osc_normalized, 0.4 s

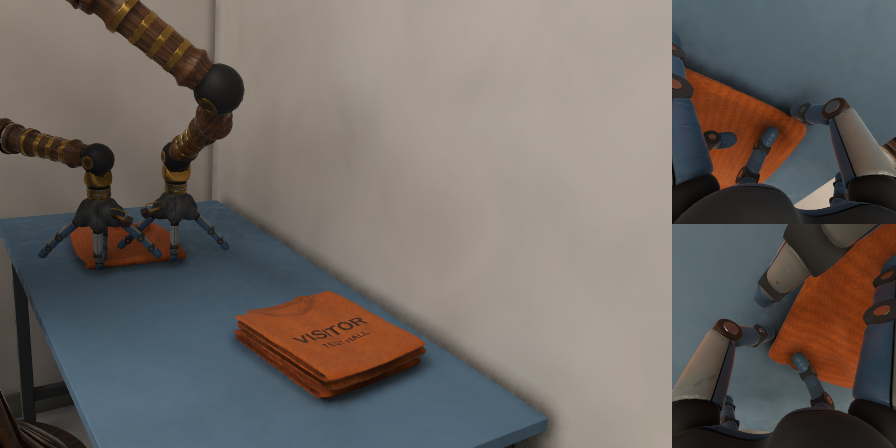R 524 -209 828, 5 8 -100, 74 67 9, 45, tips 0 -32 179, 143 0 160, 0 32 179, -146 0 158. L 347 -115 828, 6 6 -100, -74 -67 -9, 34, tips 0 27 179, 146 0 157, 0 -27 179, -146 0 157. Base. Camera -816 -1441 1489, 84 45 -30, 49 -87 7

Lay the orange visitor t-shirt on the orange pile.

[-0.003, 0.002, -0.005, 0.000, 0.000, 0.000, 0.54, 0.000, 0.000, 0.000, 0.000, 0.000, 0.000, 0.000, 0.000, 0.000, 0.000, 0.000, 0.000, 0.006, 0.009, -0.004, 0.000, 0.000, 0.000, 0.64, 0.000, 0.000, 0.000, 0.000, 0.000, 0.000, -0.005, -0.007, 0.000, 0.000, 0.000, 0.000, 0.000, 0.000, 0.000]
